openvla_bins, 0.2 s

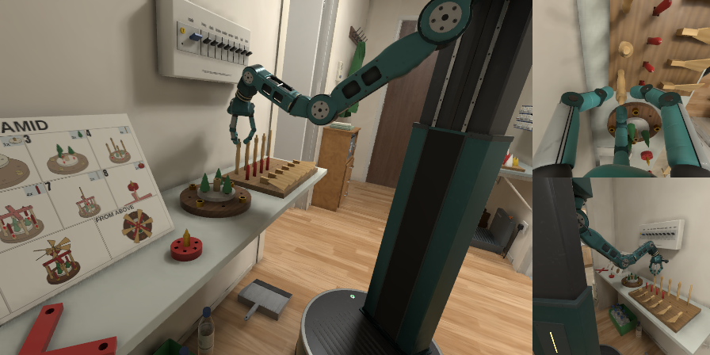R -104 -145 997, -9 94 31, 61 30 -73, 30, tips 0 -22 153, 21 12 153, -21 12 153. Base. Camera 1112, 9 -94 -32

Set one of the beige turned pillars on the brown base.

127 135 130 128 128 128 25 128 129 128 125 127 128 129 127 128 128 128 128
